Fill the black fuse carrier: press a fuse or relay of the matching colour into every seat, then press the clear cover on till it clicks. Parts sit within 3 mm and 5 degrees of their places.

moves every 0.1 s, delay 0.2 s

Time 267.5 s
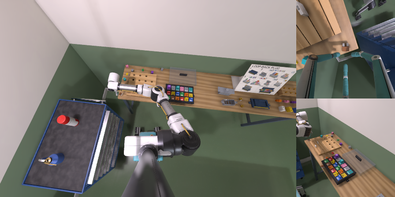C569 R423762371485599508415492447044t500472699i524514699m476514700e519689330

R501499499
R502499499
hold
hold
hold
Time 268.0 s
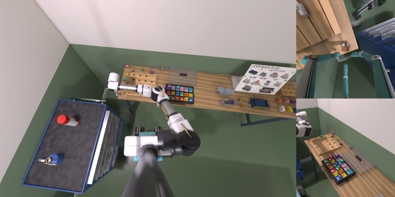C569 R423762371485599508415491447044t500472699i524514699m476514700e520689330

hold
R500506498500499500500
R500513498e500503498
R499520498e499506497
R499523498501499501500e498507496
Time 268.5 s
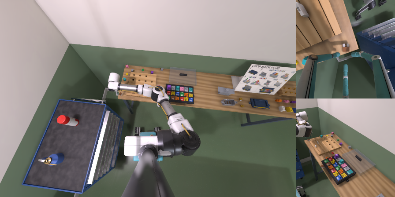C569 R423762371485599508416491447044t500472699i524514699m476514700e520689330

R499522498e497509495
R500518499
R500512499500499500500
hold
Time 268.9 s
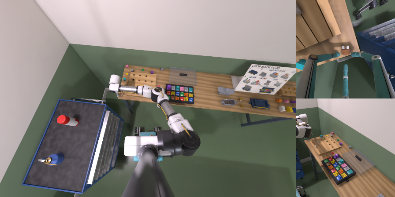C569 R423770371484598508416491446044t500472699i524514699m476514700e519692329

hold
Ri500500501
Rt500500501
hold
